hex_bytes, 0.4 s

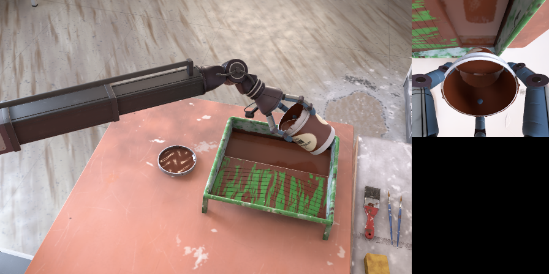R 288 939 1020, 80 55 -22, 49 -42 76, 99, tips 0 -59 147, 50 28 147, -49 28 147. Camera 1831, 1 70 71, 100 -2 0

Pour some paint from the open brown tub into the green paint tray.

6F28A06F771467080A67A800800800800800800800800800
